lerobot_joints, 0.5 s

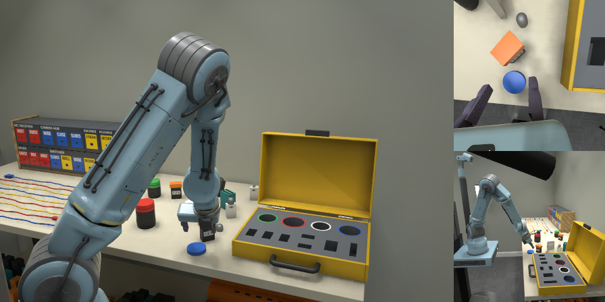R joints 52 33 44 136 52 -11 100, 485 -77 69, 47 12 -88, 24 -97 0, 65. Torso joints 491. Base. Camera -336 -465 544, 89 37 -27, 38 -93 -2
{"j1.pos": 52.2, "j2.pos": 32.8, "j3.pos": 44.4, "j4.pos": 135.9, "j5.pos": 52.2, "j6.pos": -11.4, "j7.pos": 100.5, "grip.pos": 91, "t1.pos": 490.6, "forward.pos": 0.0, "left.pos": 0.0, "turn_left.pos": 0.0}

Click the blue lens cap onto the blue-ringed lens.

{"j1.pos": 55.0, "j2.pos": 40.4, "j3.pos": 49.9, "j4.pos": 138.2, "j5.pos": 49.7, "j6.pos": -21.8, "j7.pos": 105.6, "grip.pos": 91, "t1.pos": 491.0, "forward.pos": 0.0, "left.pos": 0.0, "turn_left.pos": 0.0}
